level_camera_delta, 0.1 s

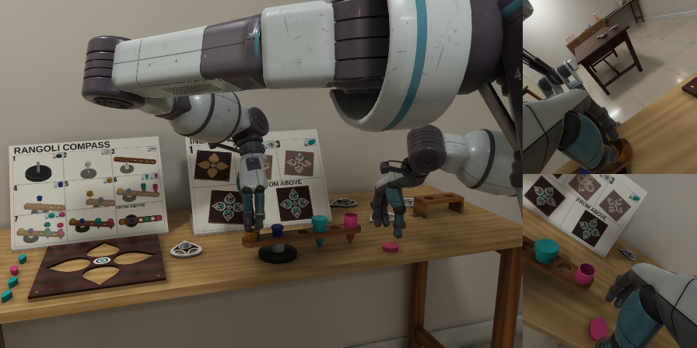R 322 446 1183, 0 100 -1, -21 1 98, 65, tips 21 15 153, 34 101 154, 10 100 155. L -33 413 1140, 1 100 0, -21 0 98, 7, tips 21 -45 153, 34 -72 154, 9 -72 154. Base. Camera 514, -1 25 97, 100 2 0

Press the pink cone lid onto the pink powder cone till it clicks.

R505525500501500499501t500500500i500500501m500500500 L500500500500500500501t500500500i500500500m500500500 B500500500
